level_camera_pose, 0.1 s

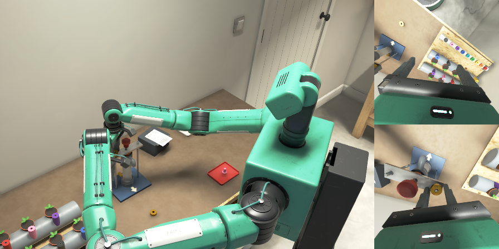R -220 1116 1228, 0 100 0, -30 0 -95, 37. L -213 996 916, 0 100 0, -41 0 -91, 110. Base. Camera 1346, 4 61 79, 100 -7 0
R445779557500600500470500405037 L447749479500600500459500409110 B500500500

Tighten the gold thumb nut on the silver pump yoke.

R445779557500600500519500402037
